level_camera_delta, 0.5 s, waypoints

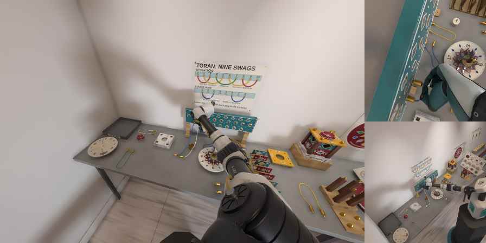R 126 557 721, -49 66 56, 66 71 -25, 0, tips 18 38 105, 20 49 106, 7 44 71, -10 40 63, -21 40 57. Base. Head -45 35. Camera 717, 0 58 82, 100 0 0

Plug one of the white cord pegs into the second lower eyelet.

R505498511500500500500t501511495i502490494m500500494r500500495l500501496 B500500500
